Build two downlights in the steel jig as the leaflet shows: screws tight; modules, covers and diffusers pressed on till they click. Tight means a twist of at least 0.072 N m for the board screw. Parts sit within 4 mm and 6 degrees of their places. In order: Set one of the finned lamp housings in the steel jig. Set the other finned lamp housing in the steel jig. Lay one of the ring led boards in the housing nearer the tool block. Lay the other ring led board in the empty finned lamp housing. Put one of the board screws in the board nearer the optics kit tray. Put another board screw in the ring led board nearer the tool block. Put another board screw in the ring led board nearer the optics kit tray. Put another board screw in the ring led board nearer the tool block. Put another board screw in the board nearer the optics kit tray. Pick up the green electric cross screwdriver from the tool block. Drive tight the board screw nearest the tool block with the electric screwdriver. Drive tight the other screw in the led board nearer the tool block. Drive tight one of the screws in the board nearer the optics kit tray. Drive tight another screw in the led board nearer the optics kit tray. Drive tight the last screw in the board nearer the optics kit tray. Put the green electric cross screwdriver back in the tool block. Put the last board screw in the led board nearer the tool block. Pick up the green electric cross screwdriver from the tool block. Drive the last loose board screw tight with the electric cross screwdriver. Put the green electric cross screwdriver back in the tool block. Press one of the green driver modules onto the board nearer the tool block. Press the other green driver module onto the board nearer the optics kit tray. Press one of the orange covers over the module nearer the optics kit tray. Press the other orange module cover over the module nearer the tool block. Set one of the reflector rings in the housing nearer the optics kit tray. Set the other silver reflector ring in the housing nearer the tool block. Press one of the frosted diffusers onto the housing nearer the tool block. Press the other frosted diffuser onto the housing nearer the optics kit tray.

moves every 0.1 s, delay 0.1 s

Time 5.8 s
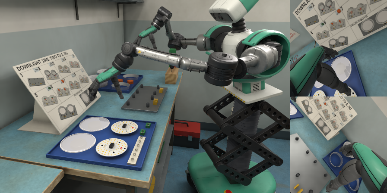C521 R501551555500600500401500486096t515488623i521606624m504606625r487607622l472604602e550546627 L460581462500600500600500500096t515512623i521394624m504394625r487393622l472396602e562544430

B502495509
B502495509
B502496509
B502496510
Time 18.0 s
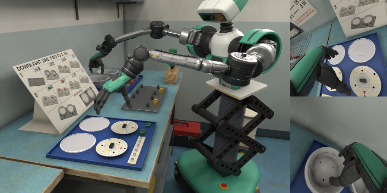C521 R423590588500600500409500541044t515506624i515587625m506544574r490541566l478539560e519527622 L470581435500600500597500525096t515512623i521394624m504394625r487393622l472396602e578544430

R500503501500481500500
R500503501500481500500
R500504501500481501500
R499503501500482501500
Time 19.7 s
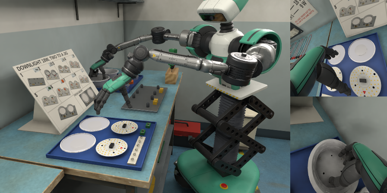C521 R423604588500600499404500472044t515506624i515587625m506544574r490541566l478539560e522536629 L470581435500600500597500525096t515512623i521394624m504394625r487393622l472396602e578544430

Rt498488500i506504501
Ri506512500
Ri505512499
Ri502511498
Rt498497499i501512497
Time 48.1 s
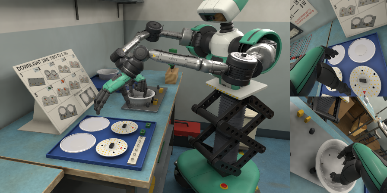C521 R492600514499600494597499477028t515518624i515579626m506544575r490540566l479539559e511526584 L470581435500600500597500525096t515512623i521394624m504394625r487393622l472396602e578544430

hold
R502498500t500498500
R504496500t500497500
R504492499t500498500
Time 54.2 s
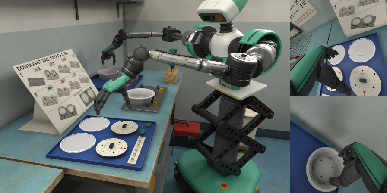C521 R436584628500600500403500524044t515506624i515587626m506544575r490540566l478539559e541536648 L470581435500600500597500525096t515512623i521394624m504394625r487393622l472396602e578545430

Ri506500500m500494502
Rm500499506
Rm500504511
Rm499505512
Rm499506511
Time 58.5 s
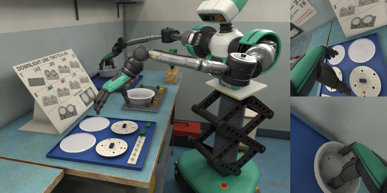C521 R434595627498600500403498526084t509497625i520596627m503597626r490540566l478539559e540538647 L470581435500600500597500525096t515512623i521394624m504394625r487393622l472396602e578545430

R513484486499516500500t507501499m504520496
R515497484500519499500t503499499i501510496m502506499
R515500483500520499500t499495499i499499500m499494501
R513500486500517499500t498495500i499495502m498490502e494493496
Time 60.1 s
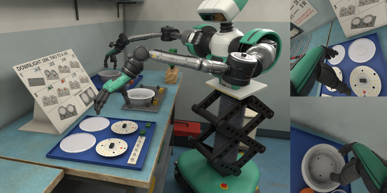C521 R442589619498600501418498557067t517516625i521601625m504597626r490540566l478539559e538535646 L470581435500600500597500525096t515512623i521394624m504394625r487393622l472396602e578544430

hold
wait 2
R499506496500497500500
R498512492500493499500
R497518490500492499500
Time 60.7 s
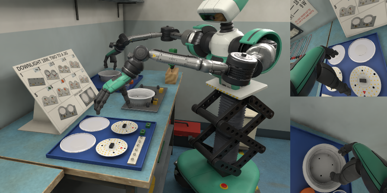C521 R442591617499600500416499555064t518518624i521598625m504597626r490540566l478539559e538535646 L470581435500600500597500525096t515512623i521394624m504394625r487393622l472396602e578544430

R498522491500493499500
R499522495500495500500
R499520498
R500516500
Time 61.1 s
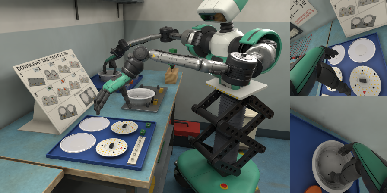C521 R441599614500600501412500547064t518518624i521598625m504597626r490540566l478539559e537536645 L470581435500600500597500525096t515512623i521394624m504394625r487393622l472396602e578544430

R500512500
R500506500
hold
hold
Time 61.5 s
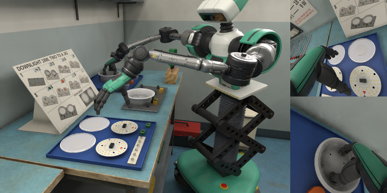C521 R441604614500600500412500547064t518518624i521598625m504597626r490540566l478539559e536537645 L470581435500600500597500525096t515512623i521394624m504394625r487393622l472396602e578544430

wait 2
Rt498487500i500501501m500509500
Rt497477500i501508498m500513499
Ri501509498
Rt498479498i501511496m500510498
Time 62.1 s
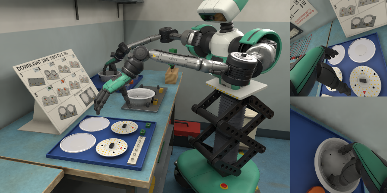C521 R441604614499600500412499547078t515509625i521602625m504602626r490540566l478539559e536537645 L470581435500600500597500525096t515512623i521394624m504394625r487393622l472396602e578544430

Rt497473494i500506498m499517496
Rt497468492i500506498m498521495
Rt498467491i500504499m497521494
Rt500465489i500506498m497521494
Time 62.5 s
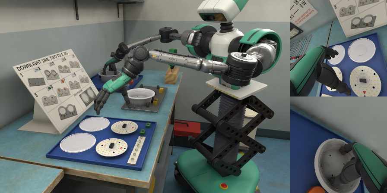C521 R441603614499600500412499547082t512507626i521605624m505602627r490540566l478539559e536537645 L470581435500600500597500525096t515512623i521394624m504394625r487393622l472396602e578544430

Rt501463488i500512495m497521494
hold
hold
Rt505486497i501511496m501511497
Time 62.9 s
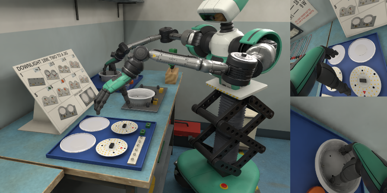C521 R441603614499600501412499547082t511506626i521604625m504602627r490540566l478539559e536537645 L470581435500600500597500525096t515512623i521394624m504394625r487393622l472396602e578544430

R501499501t507489497i503517492m501518495
R501497501t508492498i503519491m502520494
R499494500t507489498i503518491m501521494
R499492500t504480498i502512494m499520493
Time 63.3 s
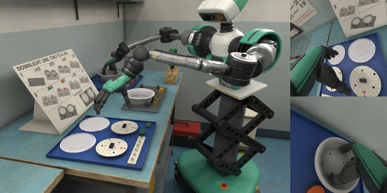C521 R441603615500600500412500547082t517514626i522611622m506609625r490540566l478539559e537537645 L470581435500600500597500525096t515512623i521394624m504394625r487393622l472396602e578544430

R500491499t501470496i500509495m497518493
R501491500
R500492500
Rt493475497i498499501m498498501
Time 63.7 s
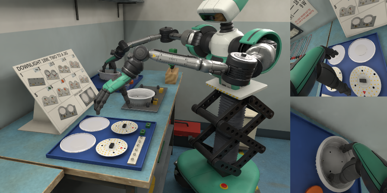C521 R441600614500600500412500547083t518514626i523612622m505611624r490540566l478539559e537537645 L470581435500600500597500525096t515512623i521394624m504394625r487393622l472396602e578544430

Rt489467493m498497501
Rt485464490i497500500m498498501
Rt488468487i499509496m499506499
Rt494473490i500517493m500515497
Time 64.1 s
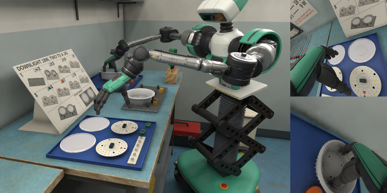C521 R441600614500600500412500547084t508502626i521601625m503601627r490540566l478539559e537536645 L470581435500600500597500525096t515512623i521394624m504394625r487393622l472396602e578544430

R501497500t501476492i501519492m502521495
R501496500
R500494500
R500493500
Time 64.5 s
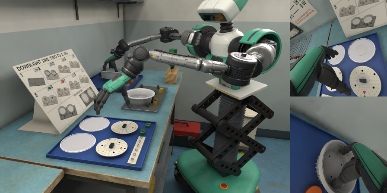C521 R441599614500600500412500547084t505504625i520602625m503603627r490540566l478539559e537536645 L470581435500600500597500525096t515512623i521394624m504394625r487393622l472396602e578544430

R500493500
R501494500
hold
hold
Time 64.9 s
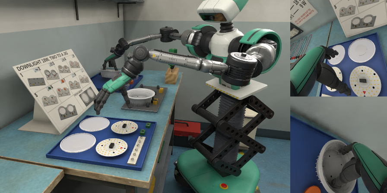C521 R441597614500600500412500547084t506504625i520602625m504604627r490540566l478539559e537536645 L470581435500600500597500525096t515512623i521394624m504394625r487393622l472396602e578544430

hold
R500501499
R500503499
R501505500
R501506501
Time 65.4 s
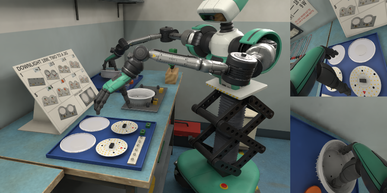C521 R441597614500600500412500547084t506504625i520602625m504604627r490540566l478539559e537536645 L470581435500600500597500525096t515512623i521394624m504394625r487393622l472396602e578544430

R501506500
R500505500
R500505500
R500504500
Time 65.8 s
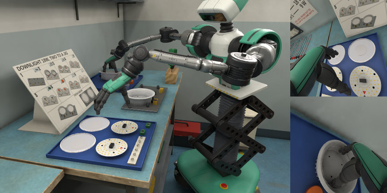C521 R441600614500600500412500547084t505504625i520602625m504604627r490540566l478539559e537537645 L470581435500600500597500525096t515512623i521394624m504394625r487393622l472396602e578544430

R501503500t514489499i503511496m499511497
R501502501t519492499i505510496m497516495
Rt517492499i506508497m497518494
Rt512496497i507510495m495519494
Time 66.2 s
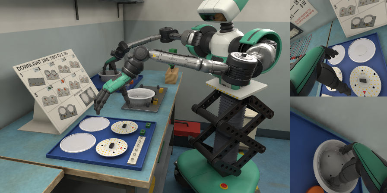C521 R441601614499600500412499547084t516507626i521607624m505605626r490540566l478539559e537537645 L470581435500600500597500525096t515512623i521394624m504394625r487393622l472396602e578544430

Rt510490498i504512494m495520493
Rt506481497i499512493
Rt493489501i488482505m500480499
Rt489493500i489475505m503439475
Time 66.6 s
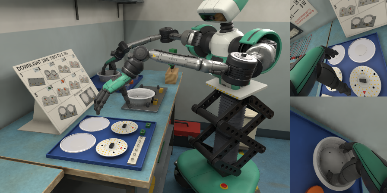C521 R441602614500600500412500547083t526515624i526615620m502611624r490540566l478539559e537537645 L470581435500600500597500525096t515512623i521394624m504394625r487393622l472396602e578544430

Ri492473505m505435450
R500500499t496518499i499478503r500500499l501500499
Rt501537493i501466497r500500497l501500497
R500500500t503547486i503456489
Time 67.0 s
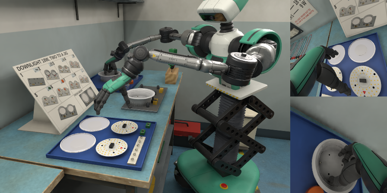C521 R441602614500600500412500547040t516510624i516586626m505545581r490540566l478539559e537537645 L470581435500600500597500525096t515512623i521394624m504394625r487393622l472396602e578544430

Rt499488501i499506499r500500501l500500501
Rt498476505i498519502r500500502l500500502
Rt498466506i498528503
Rt499484501i500513500l500500501
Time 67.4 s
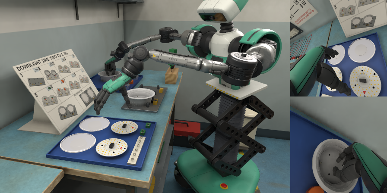C521 R441602614500600500412500547018t516525624i515572625m506544574r490540565l479539559e536537645 L470581435500600500597500525096t515512623i521394624m504394625r487393622l472396602e578544430

Rt500492500
hold
hold
hold
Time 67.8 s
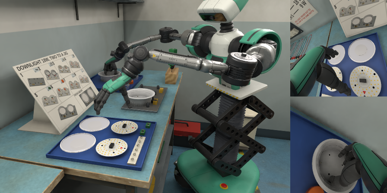C521 R441602614500600500412500547041t515508625i515585625m506544574r490540566l479539559e536537645 L470581435500600500597500525096t515512623i521394624m504394625r487393622l472396602e578544430

hold
R500500501500506500500
R499501501500511500500
R498501501500513500500
R498501501500511500500e491494492
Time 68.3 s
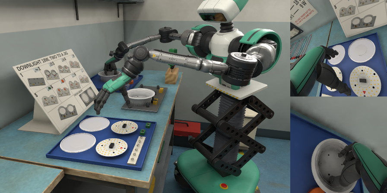C521 R441602615500600500416500554041t515508625i515585625m506544574r490540566l479539559e535537644 L470581435500600500597500525096t515512623i521394624m504394625r487393622l472396602e578544430

R499502501500508500500
R499502500500506500500
R500503500
hold
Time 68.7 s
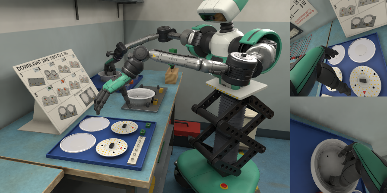C521 R440603615500600500423500564041t515508625i515585625m506544574r490540566l479539559e532535641 L470581435500600500597500525096t515512623i521394624m504394625r487393622l472396602e578544430

hold
hold
Rt498487500i506506501
Ri506511500
Ri505511500
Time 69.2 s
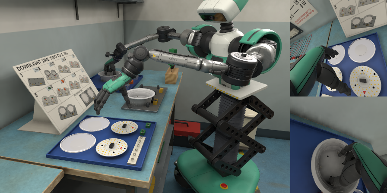C521 R440604615500600500424500565049t514502625i518588626m506544574r490540566l479539559e532535641 L470581435500600500597500525096t515512623i521394624m504394625r487393622l472396602e578544430

Rt498492499i502511499
Rt497487497i502515498
Rt496484495i503520495
Rt496485495i503520495
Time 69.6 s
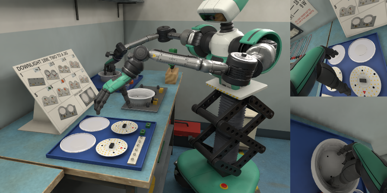C521 R440603615500600500424499565050t513502626i521590627m506544574r490540566l479539559e532535641 L470581435500600500597500525096t515512623i521394624m504394625r487393622l472396602e578544430

Rt497486496
Ri502520495
Rt498491498i500515495
hold
hold
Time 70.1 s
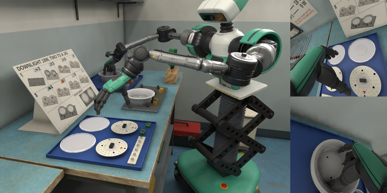C521 R440603615500600500424499565057t511500625i522599625m506544574r490540566l479539559e532535641 L470581435500600500597500525096t515512623i521394624m504394625r487393622l472396602e578544430

R500499501
R500498501
R500496500
R500493500
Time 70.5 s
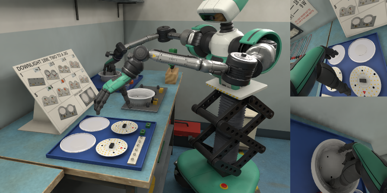C521 R440603615500600500424500565056t510501625i521600625m506544574r490540566l479539559e532535641 L470581435500600500597500525096t515512623i521394624m504394625r487393622l472396602e578544430

R500490499
R500489499
R500489499
R500490500
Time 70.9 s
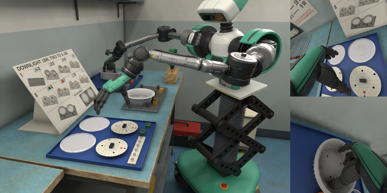C521 R440600615500600500424500565056t510501625i521601624m506544574r490540566l479539559e532535641 L470581435500600500597500525096t515512623i521394624m504394625r487393622l472396602e578544430

R501491500
R501493500
hold
hold
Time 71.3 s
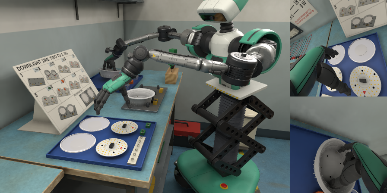C521 R440597615500600500424500565056t510501625i521601624m506544574r490540566l479539559e533534641 L470581435500600500597500525096t515512623i521394624m504394625r487393622l472396602e578544430

hold
R500491500
R502483499500501500500
R506477496500506500500
R510478491500511500500
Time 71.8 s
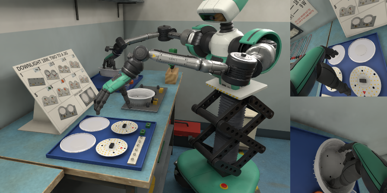C521 R440594615500600500424500565056t510501625i521601624m506544574r490540566l479539559e533534642 L470581435500600500597500525096t515512623i521394624m504394625r487393622l472396602e578544430

R512486487500516500500
R514494486500518500500
R515498485500519499500
R516498485499519499500
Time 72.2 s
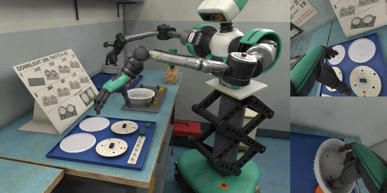C521 R445588611499600500439499580056t510501625i521601624m506544574r490540566l479539559e531532639 L470581435500600500597500525096t515512623i521394624m504394625r487393622l472396602e578544430

R516498486500519499500
R516499486500519499500
R515498485500520500500e489494486
R515498485500520500500e490494486
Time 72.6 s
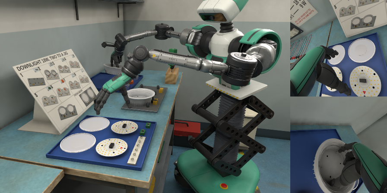C521 R451588605500600500463500593056t510501625i521601624m506544574r490540566l479539559e527530635 L470581435500600500597500525096t515512623i521394624m504394625r487393622l472396602e578544430

R515498485500519499500e491496487
R516498486499519499500e491497487
R516498486499519499500
R516499486500519499500t502501501i500496503
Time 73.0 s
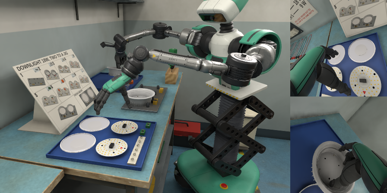C521 R458587599500600500491500600067t509495624i522610622m506544574r490540566l479539559e523529629 L470581435500600500597500525096t515512623i521394624m504394625r487393622l472396602e578545430

R516501485500519499500i499494503
R512500488500515500500i500496502e495496491
R506499494500508500500i500501499e498493494
Rt500501500e499496497
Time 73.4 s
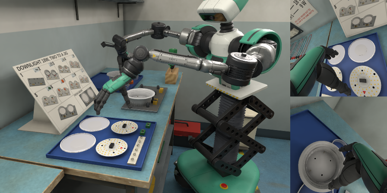C521 R463587593500600500515500599066t511494624i521606624m506544574r490540566l479539559e521528625 L470581435500600500597500525096t515512623i521394624m504394625r487393622l472396602e578544430

hold
hold
hold
Rt500502500m500495500 L500500500
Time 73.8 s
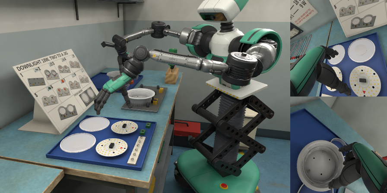C521 R464587593500600501519499598064t511496624i522606624m506544574r490540566l479539559e520527624 L470581435500600500597500525096t515512623i521394624m504394625r487393622l472396602e578544430

Rt503518500m499498505
Rt504525500m499504511
Rm499505512
Rm500506512
